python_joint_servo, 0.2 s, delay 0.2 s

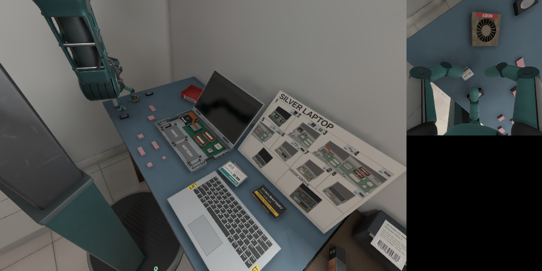R joints -48 5 77 20 -52 121, 339 277 827, 23 -12 -97, 6 -99 14, 44, tips 0 -31 137, 26 15 136, -26 15 137. Torso joints 837. Base. Camera -140 -401 1419, 63 29 -72, 49 -87 8
arm.servo_j([-0.836, 0.081, 1.337, 0.344, -0.911, 2.107])
arm.gripper.move(0.044)
arm.move_thumb(0.000, -0.031, 0.137)
arm.move_index(0.026, 0.015, 0.136)
arm.move_middle(-0.026, 0.015, 0.137)
torso.move(0.837)
base.move(0.000, 0.000, 0.000)

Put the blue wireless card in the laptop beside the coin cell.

arm.servo_j([-0.819, 0.066, 1.356, 0.426, -0.959, 1.893])
arm.gripper.move(0.047)
arm.move_thumb(0.000, -0.032, 0.137)
arm.move_index(0.028, 0.016, 0.136)
arm.move_middle(-0.027, 0.016, 0.137)
